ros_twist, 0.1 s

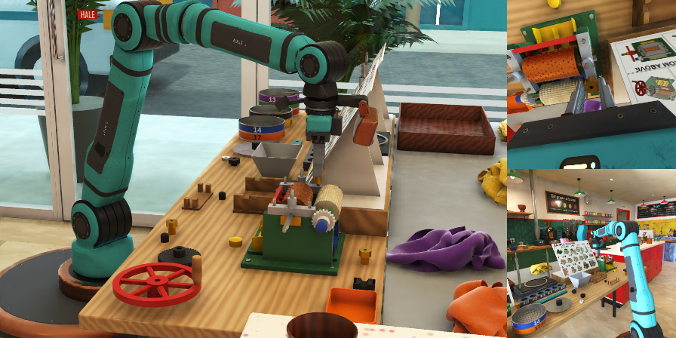R 692 -408 943, 0 0 -100, 2 100 0, 25. Base. Camera 762 -1933 1414, -13 95 -30, 99 14 1

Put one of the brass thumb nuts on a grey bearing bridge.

twist: {linear: {x: 0.000, y: 0.003, z: -0.001}, angular: {x: 0.00, y: 0.00, z: 0.00}}
gripper: {position: 0.000}
cmd_vel: {linear: {x: 0.000, y: 0.000}, angular: {z: 0.00}}
